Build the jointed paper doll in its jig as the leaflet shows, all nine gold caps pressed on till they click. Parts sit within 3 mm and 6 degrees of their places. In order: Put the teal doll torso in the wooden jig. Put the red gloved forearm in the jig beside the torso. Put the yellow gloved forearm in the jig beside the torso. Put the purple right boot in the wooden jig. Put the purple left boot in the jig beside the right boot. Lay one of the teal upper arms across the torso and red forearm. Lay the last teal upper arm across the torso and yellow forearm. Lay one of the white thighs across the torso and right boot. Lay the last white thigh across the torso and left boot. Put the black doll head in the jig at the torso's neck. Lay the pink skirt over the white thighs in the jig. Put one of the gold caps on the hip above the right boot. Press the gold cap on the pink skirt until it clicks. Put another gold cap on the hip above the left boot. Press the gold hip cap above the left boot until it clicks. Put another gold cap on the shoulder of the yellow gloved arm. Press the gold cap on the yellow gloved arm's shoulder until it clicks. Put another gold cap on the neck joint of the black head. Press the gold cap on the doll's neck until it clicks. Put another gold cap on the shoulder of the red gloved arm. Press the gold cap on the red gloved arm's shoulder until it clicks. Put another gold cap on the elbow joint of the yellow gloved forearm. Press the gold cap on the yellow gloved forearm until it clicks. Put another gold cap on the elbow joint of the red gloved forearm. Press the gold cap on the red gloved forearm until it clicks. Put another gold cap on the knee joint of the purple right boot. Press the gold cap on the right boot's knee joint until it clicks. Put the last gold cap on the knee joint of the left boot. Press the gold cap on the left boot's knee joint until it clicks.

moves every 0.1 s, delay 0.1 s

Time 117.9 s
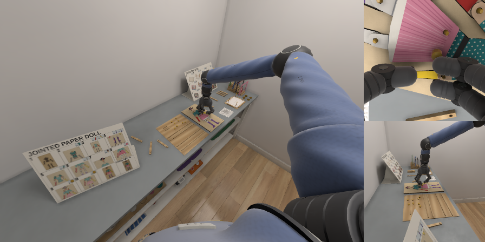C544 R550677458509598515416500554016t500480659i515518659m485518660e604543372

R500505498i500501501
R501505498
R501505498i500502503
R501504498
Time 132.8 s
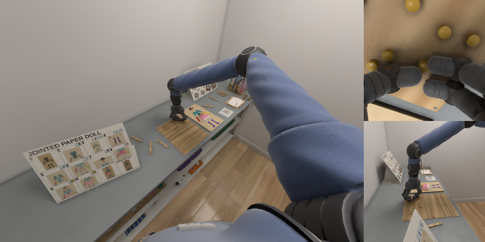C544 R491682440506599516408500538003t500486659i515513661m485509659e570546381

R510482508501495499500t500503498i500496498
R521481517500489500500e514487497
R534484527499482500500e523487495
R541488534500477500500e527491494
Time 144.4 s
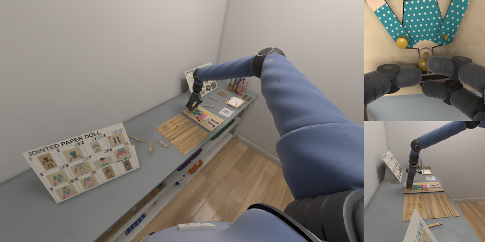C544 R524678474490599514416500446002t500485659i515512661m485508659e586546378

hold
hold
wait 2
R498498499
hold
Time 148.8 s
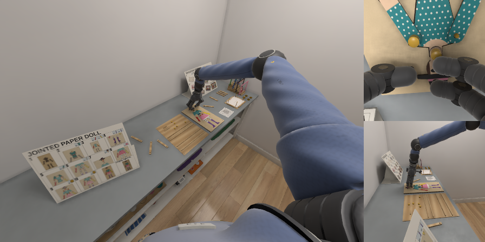C544 R527677477490598515416500446016t500480659i515518660m485518660e587549378

R499503499
R500504499
R500505499i500501502
R501505499
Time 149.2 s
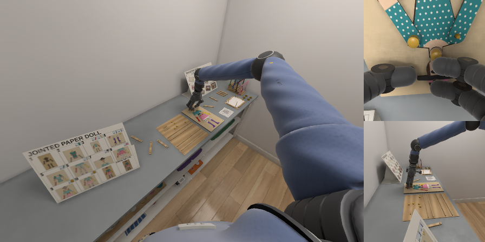C544 R526678477490598515416500446016t500480659i515517658m485518660e587549378

R501505499
Ri500502504
hold
Ri500503506
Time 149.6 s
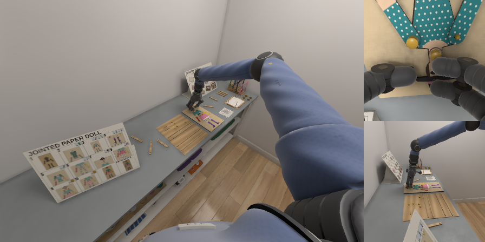C544 R526679477490598514416499447016t500479659i515517657m485518660e587550379

hold
R501500499i500504506
R501494499i500504506
R500490499
R499488499
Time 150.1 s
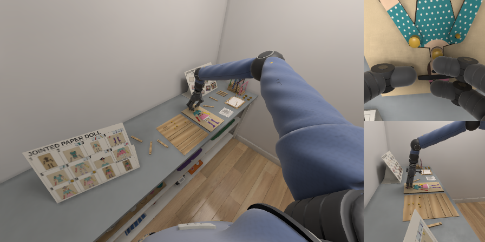C544 R527677477490598514416500446017t500479659i515520663m485518660e587549378

R496489491501501499500i500500499
R490492479500503499500i500498497
R482495466500508500500i500498497
R476497455500514500500e513500496
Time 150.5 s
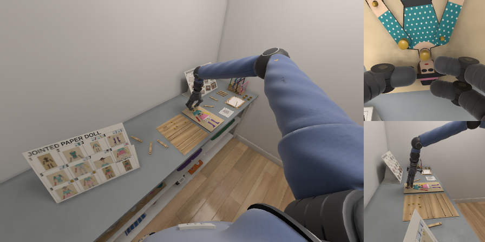C544 R522674469492598516412500452017t500479659i515519661m485518660e592546376

R473499447500517500500e510501497
R471500445500517500500e504502499
R472503447499516500500
R474505452499515500500
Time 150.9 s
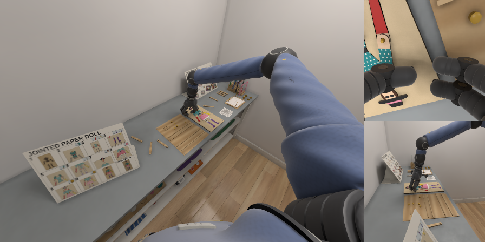C544 R511675447496598518403501475017t500479659i515519660m485518660e595546376

R481507463499512500500
R487508476499506500500
R493507487499502500500
hold
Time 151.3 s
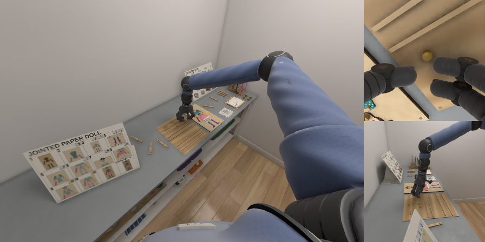C544 R505678436498598518401501486017t500479659i515519660m485518660e594549376

hold
R500498499
hold
R500500499
R500504499
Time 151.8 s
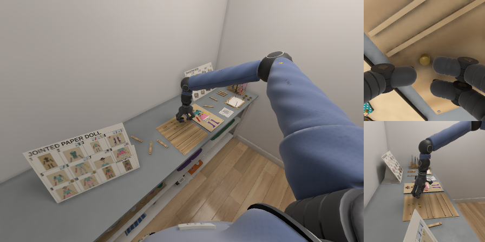C544 R505679435498598517401501487017t500479659i515519660m485518660e594550376

R500506499
R500506499
R500505498
hold
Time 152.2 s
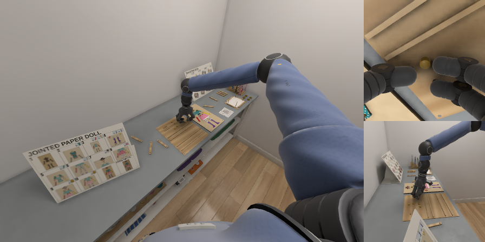C544 R505682435498599517401501487017t500479659i515519660m485518660e593552376

hold
R499498499
hold
Rt500505500i500495500m500495500
hold
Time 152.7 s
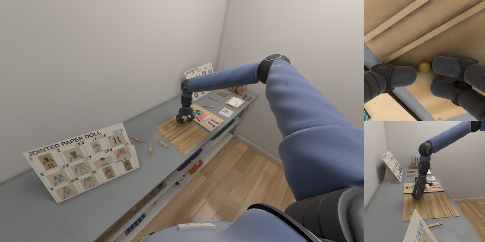C544 R505682435498598517401501487016t500480659i515518660m485518660e593552376

Rt500505500i500495500m500495500
Rt500504500i500494500m500495500
Rt500504500i500494500m500495500
Rt500501500i500498500m500495500
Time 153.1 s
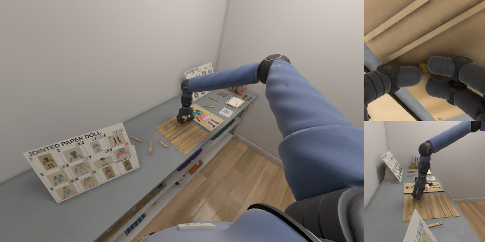C544 R505682435498598517401501487004t500485659i515512661m485512660e593552376

Rt500501498i500498498m500500499
Rt500502497i500497497m500500499
R500497499
R500493499t500504498i500496498m500499499e499496500
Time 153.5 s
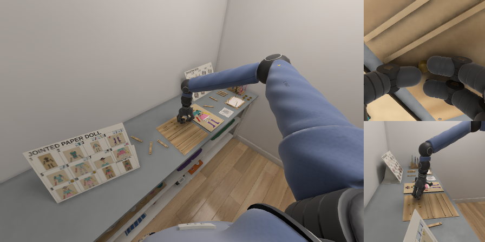C544 R505682435498598517401501487003t500485659i515512660m485509659e594552376

R501487503
R504481508
R511479519
R519483532
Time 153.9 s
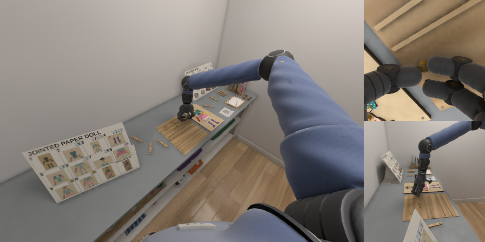C544 R507676438498598517401501486003t500486659i515512661m485509659e594548376

R524489541e500499500
R526495544e497501501
R525500542e492505503
R522505537e492509503
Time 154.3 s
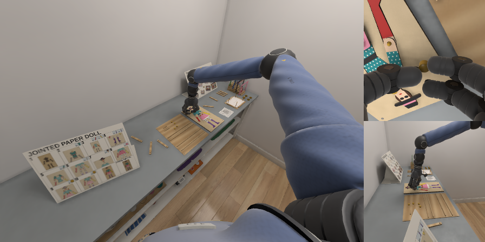C544 R518673456498599517401500487003t500486659i515512661m485509659e595547376

R517508528e492511503
R511510516e492511503
R505507507
hold
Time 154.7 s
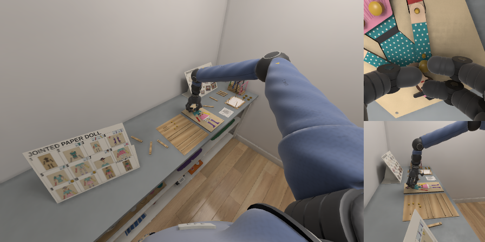C544 R525678467498599517401500486003t500486659i515512661m485509659e591550377

hold
hold
hold
R499499498
R499499495
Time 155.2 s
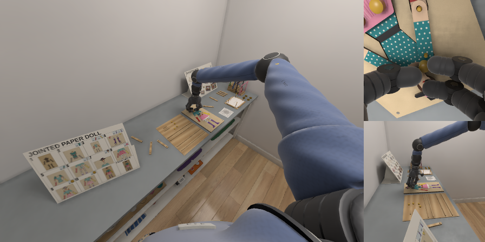C544 R525678467498598517401500486003t500486659i515512661m485509659e592550377

R500499493
R500499493
hold
R499500498
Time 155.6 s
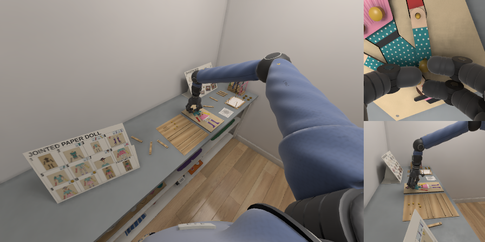C544 R524679465498598517401500487003t500486659i515512661m485509659e593551376

hold
R499501499
R500501499
hold
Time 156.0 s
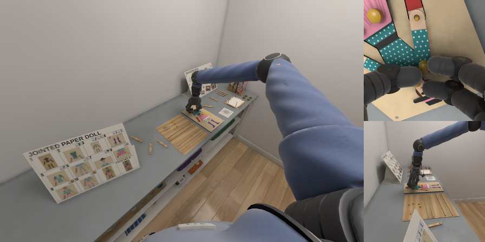C544 R524680465498598517401500487003t500486659i515512661m485509659e593551376

R500499498
hold
hold
hold
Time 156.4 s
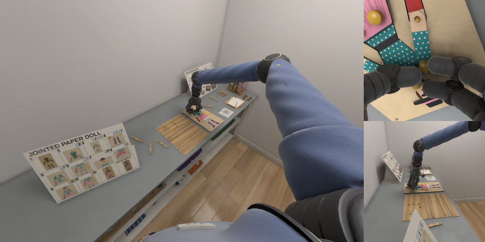C544 R525680465498598517401500487003t500486659i515512661m485509659e593551376

Rt500502499i500497499
Rt500501500i500499500
Rt500499500i500501500m500502500
Rt500497500i500503500m500503500
Rt500495500i500505500m500505500
Rt500495500i500506500m500507501
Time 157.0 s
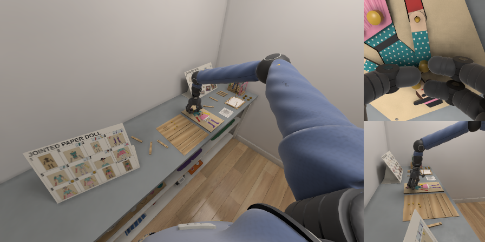C544 R525680465498598517401500487006t500484659i515514661m485511659e593551376

Rm500506501
Ri500502499m500505501
hold
hold
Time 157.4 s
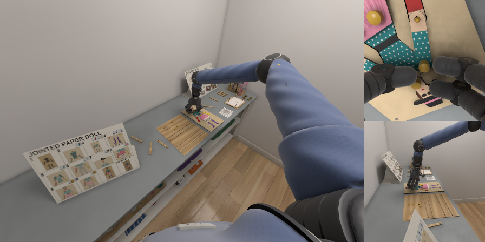C544 R525680465498598517401500487016t500480659i515519660m485518660e593551376

R499497499
R499494499
R499492499
R500492499
R502494501
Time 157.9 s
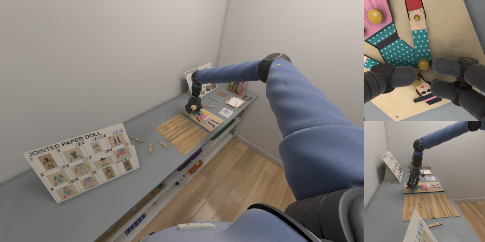C544 R524679465498598517401500486017t500480659i515519660m485518660e593551376

R504496504
R505498506
R505498506
R505498505
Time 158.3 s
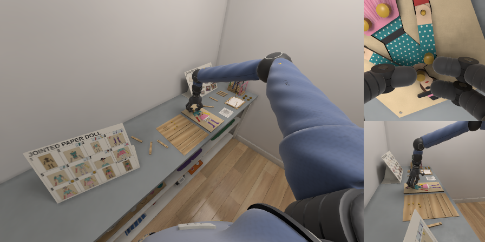C544 R526678467498598517401500486017t500480659i515519660m485518660e593550376

R503499503
R502501501
R500502499
R500503499
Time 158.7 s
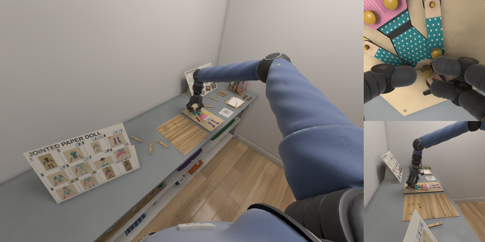C544 R528678469498598517401500486017t500480659i515519660m485518660e593551376

R499503499
R500504498
R500505498i500501502
R501505499i500502503
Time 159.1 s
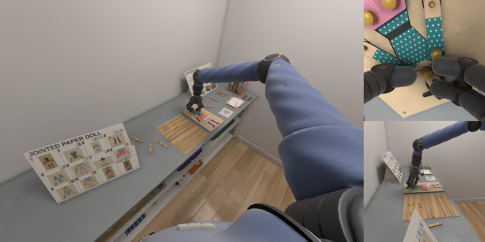C544 R528679469498598517401500486016t500480659i515517658m485518660e593552377

Ri500502504
R501504498
Ri500502505
Ri500503505
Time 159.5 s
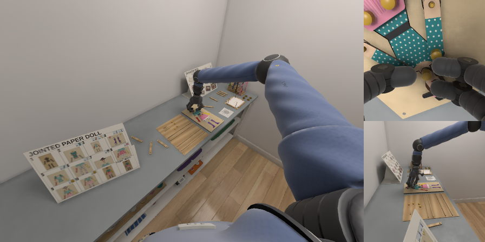C544 R528679469497599517401500487016t500479659i515517658m485518660e593552377

R501501499i500504506
R501494499
R501490499
R500488498i500503503
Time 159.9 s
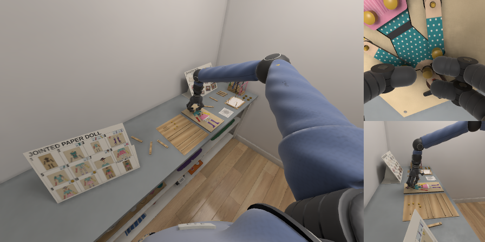C544 R528678469498599517401500487017t500479659i515519662m485518660e593551376

R493489495i500499498e496495501
R482492488i500498497e492495502
R468495479500500500500
R457497472
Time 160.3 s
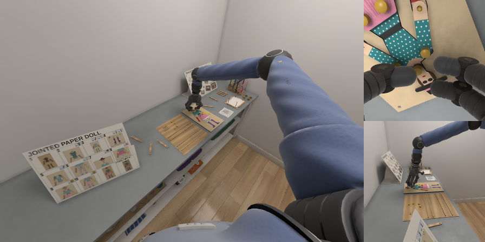C544 R521674464498598517401500487017t500479659i515519661m485518660e592547377

R449498468i500500499
R447500466e474504507
R448500466e471501507
R447500466
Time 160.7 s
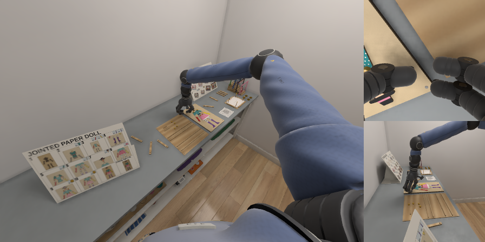C544 R499674451498598517401500487017t500479659i515518660m485518660e582547379

R449502468
R454505471
R463506476e476509504
R476507483e481507503
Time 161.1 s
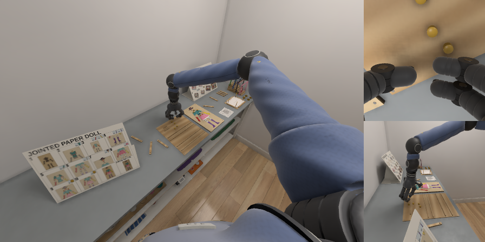C544 R481676440498598517401501487017t500479659i515519660m485518660e573550381

R487506491e490506501
R494503496
hold
hold
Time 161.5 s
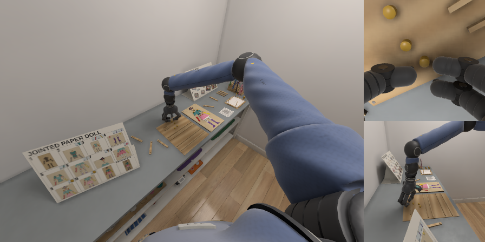C544 R476679437498598517401500487017t500479659i515519660m485518660e568551382

hold
hold
R500502499
R500505499
R500507499
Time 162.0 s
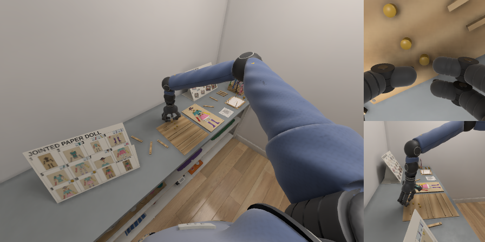C544 R476679437498599517401500487017t500479659i515519660m485518660e568552382

R500506499
R500503499
hold
hold
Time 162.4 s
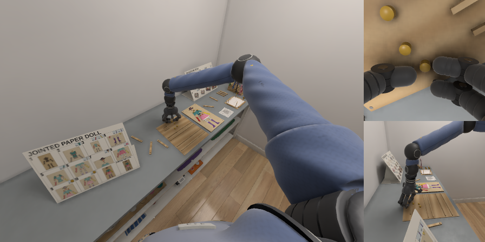C544 R476682437498599517401500487017t500479659i515519660m485518660e568554382

Rt500505499i500496500m500496500
Ri500495500m500495500
Rt500505500m500495500
Rt500504500i500495500m500495500
Rt500503500i500495500m500495500
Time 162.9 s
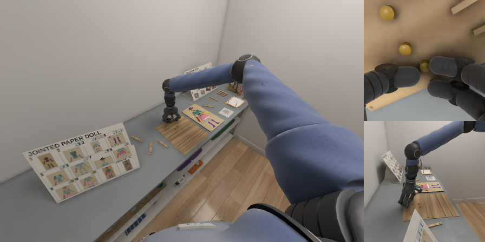C544 R476682437498599517401500487008t500484658i515514660m485514660e568554382

Rt500503500i500495500m500495500
Rt500499500i500500499m500495500
Rt500501498i500498498m500500499
Rt500502498m500501499
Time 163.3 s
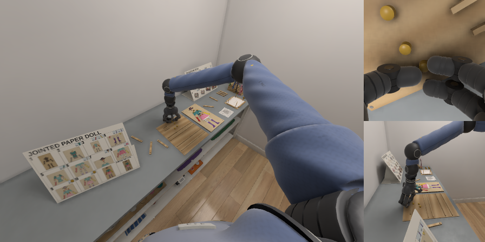C544 R476682437498599517401500487003t500485659i515512660m485508660e568554382

R499495499m500501499
R501491500t500504499i500497499m500499500
R508486503
R518483508i500496499
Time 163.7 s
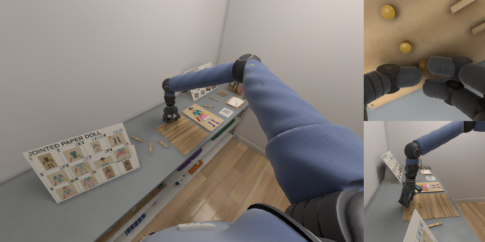C544 R476681437498599517401500487003t500486659i515513660m485509659e568553382

R532483515e525492496
R544487520e529493495
R549491523e530494494
R548493524e530496493
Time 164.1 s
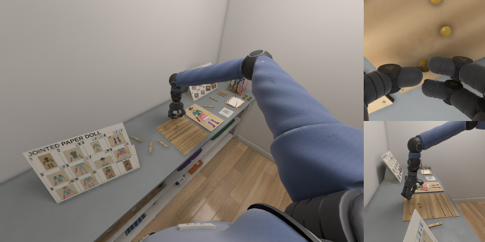C544 R492674444498599517401500487002t500486659i515513661m485508659e582548379

R549495524e528499493
R549496523e526501493
R549498523e524502493
R549499524e523505493
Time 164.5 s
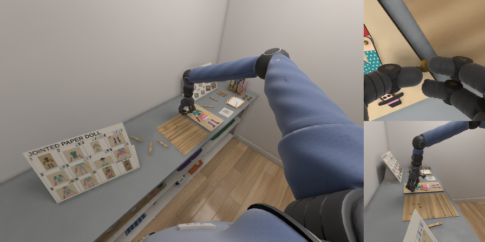C544 R511673454498599517401500487002t500486659i515513661m485508659e591547377

R550501524e519505494
R548502522e515505495
R544504521e512508496
R539505518e509508497
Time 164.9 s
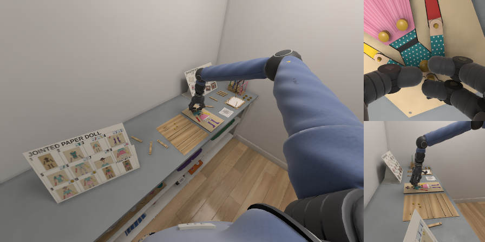C544 R533674464497599517401500486002t500486659i515513661m485508659e600547374

R527507512e504509499
R515507506e501509500
R505504502e498505501
hold
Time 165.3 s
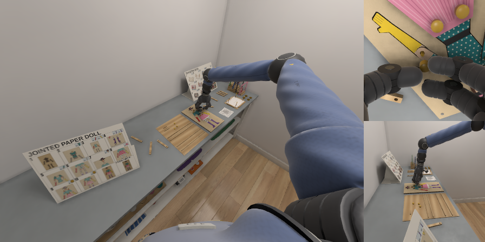C544 R546678470497599517401500487002t500486659i515513661m485508659e604549372

hold
hold
R500499498
R500499496
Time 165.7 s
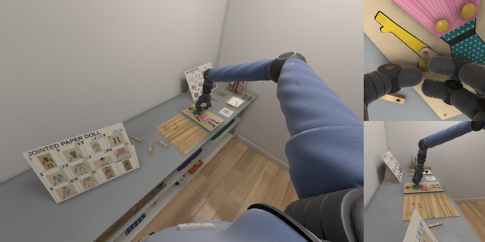C544 R546677470498598517401500487002t500486659i515513661m485508659e604549372

R499499494
R499498493
R500498493
R500499495
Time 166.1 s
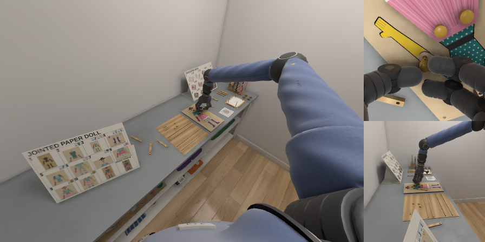C544 R546678469498598517401500487002t500486659i515513661m485508659e605549372

R500500497
hold
R500501499
R499501499t500502499i500495497
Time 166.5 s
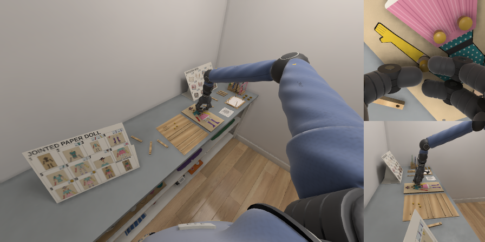C544 R546678468498598517401500487002t500486659i515513661m485508659e606549371

R499500499
R499499499
hold
hold
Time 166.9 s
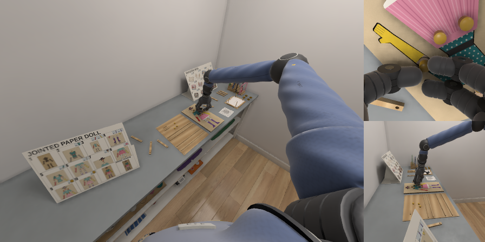C544 R546679468498598517401500487002t500486659i515513661m485508659e605550372

R500499499
R500500499
hold
hold
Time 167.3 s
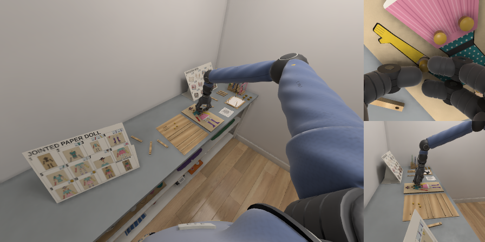C544 R546679468498598517401500487002t500486659i515513660m485508659e605550372

R500494499
R498489498
R489486494
R478487489
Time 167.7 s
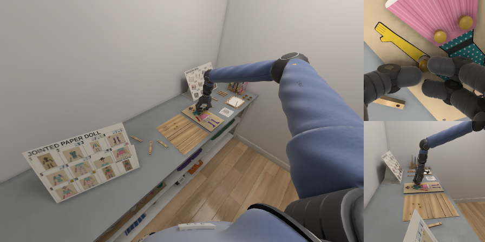C544 R546677468498598517401500487002t500486659i515513660m485508659e606549371

R463489483
R453491478e482498507
R449493476e476498509
R449495476e475501509
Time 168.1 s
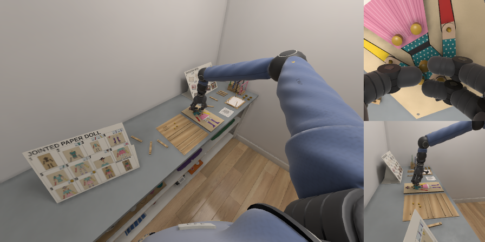C544 R529674460498598518401500487002t500486659i515513660m485508659e599547374

R449497476e473502509
R449498476e472504509
R449500476e470506509
R449501476e470506508
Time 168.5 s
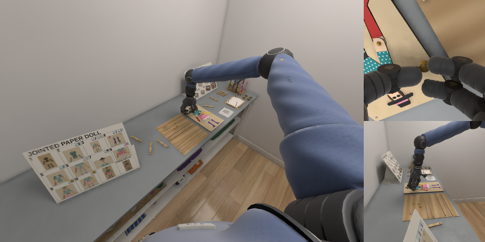C544 R510673451498598517401500487002t500486659i515513660m485508659e591547377

R449504476e467507508
R450505477e467508507
R454508478500500501500e467510507
R461511481
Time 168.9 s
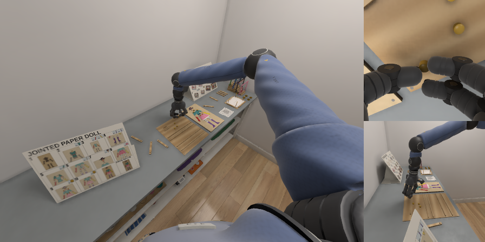C544 R488674442498598517401500487002t500486659i515513660m485508659e577548380

R474511488
R487513491
R495505497
hold
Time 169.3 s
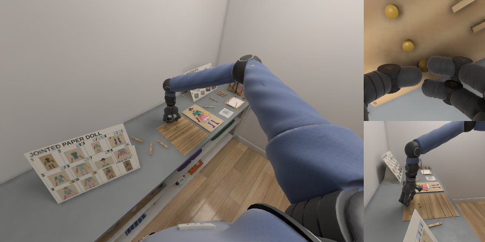C544 R476682436497598517401500487002t500486659i515513660m485508659e569554382

hold
hold
R499499499
R499501499
hold
